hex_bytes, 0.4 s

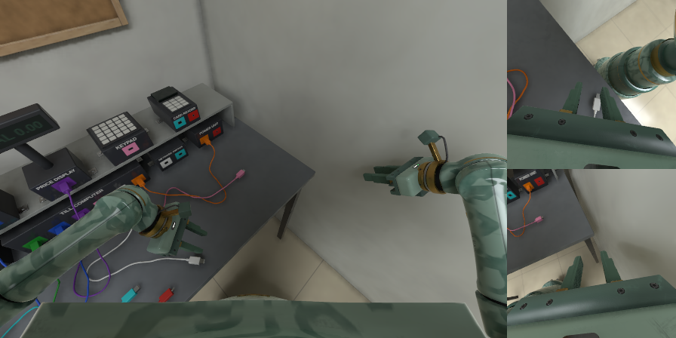R 331 434 310, -36 73 58, 85 -1 53, 34. L -143 528 157, 52 85 -5, -11 0 -99, 34. Base. Head 0 53. Camera 628, 0 80 60, 100 0 0

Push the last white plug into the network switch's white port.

800800800800800800B1A60E9218D8800800800B10800800800800800
